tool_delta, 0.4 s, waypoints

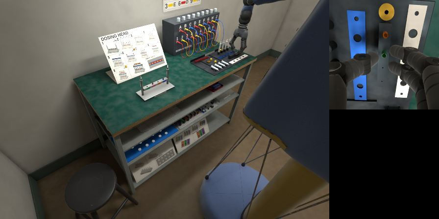R 567 622 1345, 1 100 0, 62 -1 -78, 16, tips 0 -20 176, 15 18 178, -15 18 178. Base. Camera 1474, 0 68 73, 100 1 0

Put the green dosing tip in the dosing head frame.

R500499498500500500498t500502500i500498500m500501500 B500500500
